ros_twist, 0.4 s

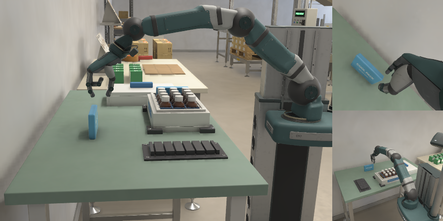R 215 -702 124, -3 -1 -100, 23 -97 0, 21, tips 15 22 124, 15 72 126, 6 44 74. Base. Camera 1431 -412 393, -96 -6 -26, -6 100 2

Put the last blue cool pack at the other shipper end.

twist: {linear: {x: 0.002, y: 0.000, z: -0.001}, angular: {x: 0.00, y: 0.00, z: 0.00}}
gripper: {position: 0.021}
thumb: {thumb_x: 0.000, thumb_y: 0.000, thumb_z: 0.000}
index: {index_x: 0.000, index_y: 0.000, index_z: 0.000}
middle: {middle_x: 0.000, middle_y: 0.000, middle_z: 0.000}
cmd_vel: {linear: {x: 0.188, y: -0.005}, angular: {z: -0.153}}
